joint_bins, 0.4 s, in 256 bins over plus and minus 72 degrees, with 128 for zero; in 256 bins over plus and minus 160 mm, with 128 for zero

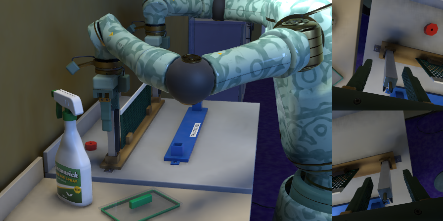R joints 108 46 -83 103 -131 118 17, 567 -225 112, 0 -1 -100, -1 -100 1, 57. L joints 101 54 -73 102 130 -125 -89, 569 290 114, 0 0 -100, 1 -100 0, 57. Torso joints 122. Base. Camera 211 1468 538, 18 -93 -31, -98 -19 0

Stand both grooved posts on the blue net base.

128 128 128 129 128 128 129 132 128 127 128 128 128 128 128 132 128 128 128 128
